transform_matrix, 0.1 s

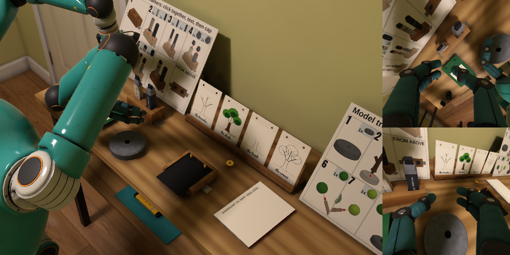R 472 -29 108, 79 -44 -42, -34 -89 30, 40, tips 0 -29 146, 12 28 147, -12 28 147. L 522 100 180, 20 1 -98, -76 -63 -16, 19, tips 0 19 146, 12 -17 147, -12 -17 146. Base. Camera -109 -860 980, 51 53 -68, 72 -69 1
right matrix: 0.508 -0.338 0.792 0.472 0.097 -0.891 -0.443 -0.029 0.856 0.302 -0.419 0.108; gripper: 0.040; thumb: 0.000 -0.029 0.146; index: 0.012 0.028 0.147; middle: -0.012 0.028 0.147
left matrix: 0.622 -0.756 0.202 0.522 -0.773 -0.634 0.011 0.100 0.120 -0.163 -0.979 0.180; gripper: 0.019; thumb: 0.000 0.019 0.146; index: 0.012 -0.017 0.147; middle: -0.012 -0.017 0.146
base: 0.000 0.000 0.000

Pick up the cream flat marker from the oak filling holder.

right matrix: 0.326 -0.228 0.918 0.486 0.096 -0.957 -0.272 0.020 0.941 0.177 -0.290 0.099
left matrix: 0.612 -0.772 0.172 0.497 -0.785 -0.620 0.013 0.144 0.097 -0.143 -0.985 0.177; index: 0.012 -0.017 0.146; middle: -0.012 -0.017 0.147
